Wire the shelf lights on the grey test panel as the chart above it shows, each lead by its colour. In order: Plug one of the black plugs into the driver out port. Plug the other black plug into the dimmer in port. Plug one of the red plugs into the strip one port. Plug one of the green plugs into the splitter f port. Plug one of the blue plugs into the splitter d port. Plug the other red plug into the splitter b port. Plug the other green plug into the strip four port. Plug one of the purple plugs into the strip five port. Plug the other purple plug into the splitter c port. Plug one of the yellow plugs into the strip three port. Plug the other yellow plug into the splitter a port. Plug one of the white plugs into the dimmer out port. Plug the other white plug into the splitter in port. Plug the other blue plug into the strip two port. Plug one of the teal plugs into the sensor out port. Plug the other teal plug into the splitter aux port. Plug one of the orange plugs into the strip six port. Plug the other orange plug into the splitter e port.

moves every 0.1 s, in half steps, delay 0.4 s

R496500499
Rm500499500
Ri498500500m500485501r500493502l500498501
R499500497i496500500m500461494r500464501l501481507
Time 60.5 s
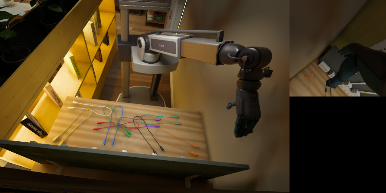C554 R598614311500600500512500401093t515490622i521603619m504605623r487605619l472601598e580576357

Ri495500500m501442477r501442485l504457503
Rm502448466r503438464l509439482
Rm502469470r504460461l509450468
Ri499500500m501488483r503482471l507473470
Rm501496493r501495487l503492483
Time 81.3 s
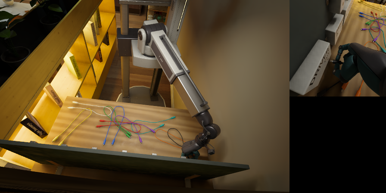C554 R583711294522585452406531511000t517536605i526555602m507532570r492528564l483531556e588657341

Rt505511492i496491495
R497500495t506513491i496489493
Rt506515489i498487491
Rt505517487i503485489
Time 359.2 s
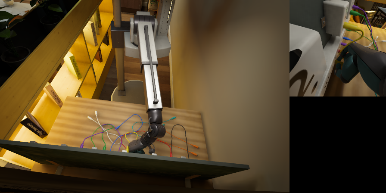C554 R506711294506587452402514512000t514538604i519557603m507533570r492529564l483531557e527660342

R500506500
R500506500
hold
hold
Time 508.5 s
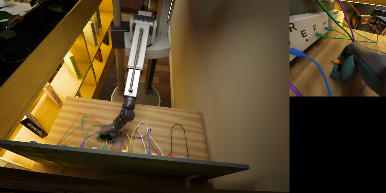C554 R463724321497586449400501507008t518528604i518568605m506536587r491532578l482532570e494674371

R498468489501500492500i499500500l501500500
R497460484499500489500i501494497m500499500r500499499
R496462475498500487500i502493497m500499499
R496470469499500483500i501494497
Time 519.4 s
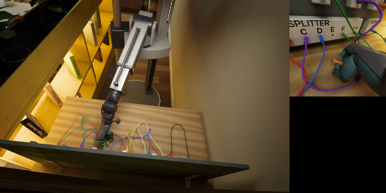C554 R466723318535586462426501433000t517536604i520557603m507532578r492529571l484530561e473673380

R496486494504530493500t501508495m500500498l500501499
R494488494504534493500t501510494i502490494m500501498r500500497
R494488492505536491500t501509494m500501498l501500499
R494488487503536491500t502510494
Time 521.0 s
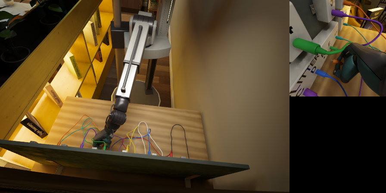C554 R461712307515584448403522507000t516536605i519557603m507533570r492529564l483531556e485660358

Rt502509494i502491494
R501498492500502500500t502511493i502489493
R501496485499504502500
R500496481i501489493
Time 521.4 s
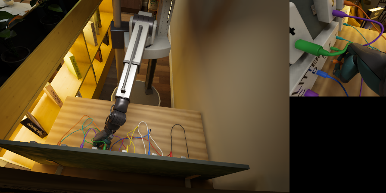C554 R461712306515584448403522507000t516536605i519558604m507533570r492529564l483531556e485660357

R500498481500502500500i497491494
R499500483
R501500485
R500500487
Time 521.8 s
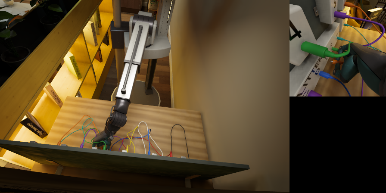C554 R461711304513584448403521509000t516536605i525556603m507533570r492529564l483531556e486660356

R499500491
Rt504513491i500488492
R500500494t505515490i500486490
Rt505517488i501484489
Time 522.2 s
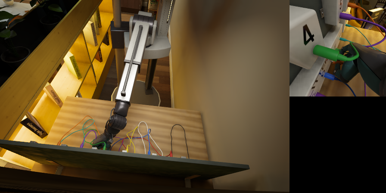C554 R461711301513584448403521510000t515537605i522557604m507533570r492529564l483531556e486660352

Rt506519486i503483487
Rt507521484i504481485
R502502501t507520485i504483487
R503502505t506519486i503483488
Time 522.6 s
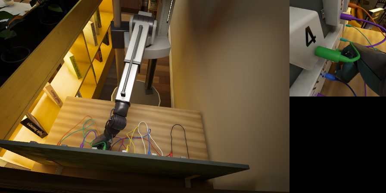C554 R461711301513584447403521510000t513537605i520556603m507533570r492529564l483531556e486660351

R501502517t506518488i503485490
R501500528t505513491i503488493
R504502539501498504500t504509494i501492496m500500499l500501500
R504506546502496507500
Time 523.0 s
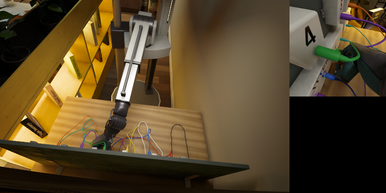C554 R461711301513584447403521510000t514537605i519556603m507532570r492529564l483531556e486660352

R504510546501494509500t503509494l500500501
R503512541500494513500m500500501
R504520537501494515500
R504526531503494516500t503511492i502491494
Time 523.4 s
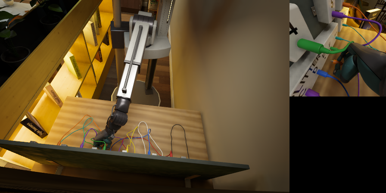C554 R461712308512584448402519509000t516536606i519557603m507532569r492529564l483531556e487660357

R501532523501494515500t503513491i503489493
R499536515500494513500t503514491i503488492
R499534508t502512492i502489494
R501528503501498504500i502490494m500500499
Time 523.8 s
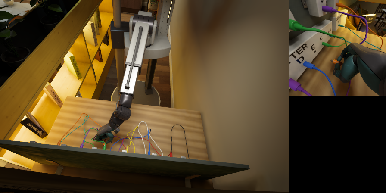C554 R462715317506586449401509504000t516536606i519557604m507532570r492529563l483531556e490664368

R500520500t502509494i501492496
R500512500
R498506499
Rt502511493i502491494m500500501
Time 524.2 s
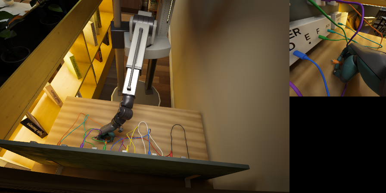C554 R462722320501586449400502501000t516536605i520556603m507532570r492529563l483531556e492672372

Rt502512492i502489493
R501504498t502514491i503488492
Ri502487492
Rt502510494i500491494m500501503r499500502l501500503
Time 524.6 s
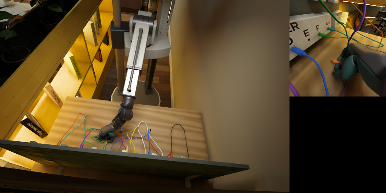C554 R462724320500586449400501500000t517536605i519557604m507532569r492529563l483531556e492674372

Rt501501497i500501499m499502510r499501509l500501506
Rt500494500i498509502m499503510r499501508l499501512
Rt500492501i498510502m500501507r500501506l499501509
Rt500491502i498509501m500501503r500501505l499501507
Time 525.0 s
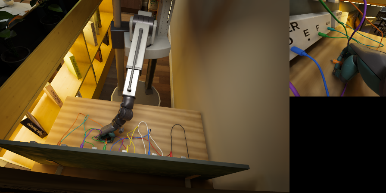C554 R462724320500586449400501500000t517536605i520557603m507532570r492529563l483531556e493674372

Ri499504500m500501503r500502506l500501505
Rt500496499i500502500m500501503r499502507l500502506
Rm500501503r499503507l500502506
R498506499t500499499m500501505l500501505
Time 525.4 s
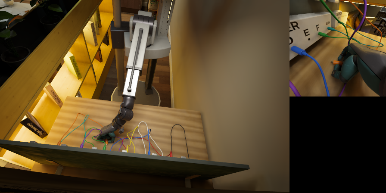C554 R462724320500586450400500500004t517531604i518565605m507534580r492529572l482531565e493674372

R498508499t501505499i501496499m500500502r500501499l501500500
Rt501511497i501491496m500499498r500499496l501499497
Rt501516494i502486493m500498496l502499496
Rt499498501i499502501m500501502r500501501l500500501
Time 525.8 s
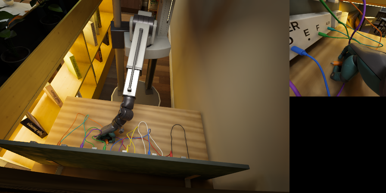C554 R462724320500586450400500501010t517526604i518568605m507535583r491531579l482533571e493674372

Ri499507504m500501503
Rt500491503i499508505l500501503
Rt500496501i499504502m499501502r500502502
Rl501501502
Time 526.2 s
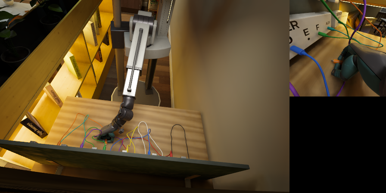C554 R462725320500587450400500500000t518536601i519560601m507534582r492530576l482532568e493674372

hold
R498508499i499503501r499501501
Rr499501501
Rt500503500i500498500l500500501
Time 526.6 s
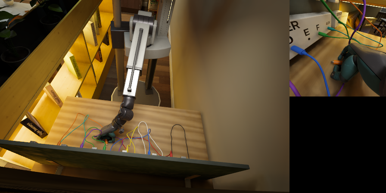C554 R462724320500587450400500500008t517528604i518566605m506536586r492531578l482532571e493674372

Rt500505500i500496500r500501500l501500500
hold
Rt500504500i501496500
Ri501496499
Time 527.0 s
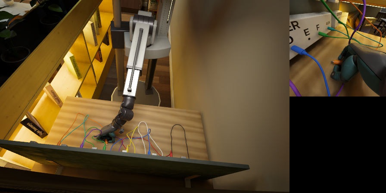C554 R462724320500587450400500500008t517528604i518566605m506536587r491531578l482532571e493674372

Ri501495499
Rt500502500
Rt500503498i500495498m500500499r500500499l500500499
Rt501510495i502489494m501498496r500499496l501499497
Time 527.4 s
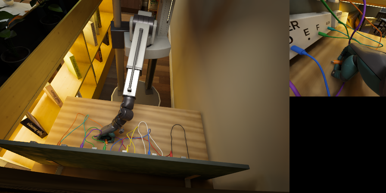C554 R462724320500587450400500500001t518533604i519562605m506536587r491531578l482532570e493674372

Rt501516491i503484489l502499496
Rt502516491m500498496r500499496l502499496
Rt502517491m500498496r500499496l502500496
Rt502517490i502487492m500498496r500499496l501499496
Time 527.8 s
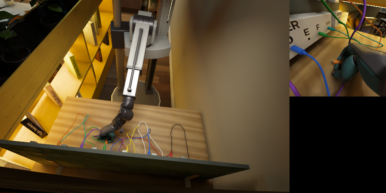C554 R462725320500587450400500500000t518534604i519559604m506536586r491531577l482532570e493674372

Rm500499496r500499496l501500496
Rm500499496r500499496l501500496
Rt501517489m500499496r500499496l501500496
Ri503486491m500499496r500499496l501500497
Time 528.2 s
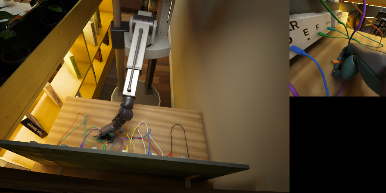C554 R462724321500587450400500500000t518535604i520556602m506533581r492529573l483531565e493674372

R499504496m500499496r500500496l500500497
R499500496
R499490496499502497500m500500497r500500497
R499476496
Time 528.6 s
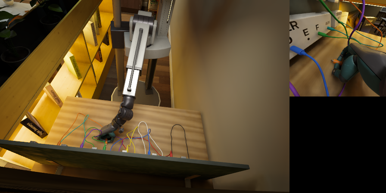C554 R462724321500586450400501500000t518536605i520557602m507532576r492528569l483531560e493674372

R499466491500502494500t501512492i502490494m500501498r500500497
R498462487502504488500t501508495i501493497m500501498l501500499
R497464478501504485500l501500500
R495472471499506483500t501509494i501492496r500501498
